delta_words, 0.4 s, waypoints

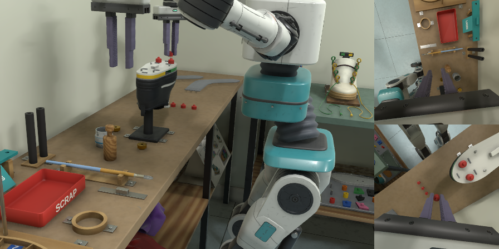R -52 247 1553, 0 100 -1, -85 0 -53, 19. L -151 189 998, 0 100 0, -96 0 28, 30. Base. Camera 485, 1 32 95, 100 -4 0

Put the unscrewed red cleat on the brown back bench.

R down 115 away 39 cw 52 close 19 L right 0
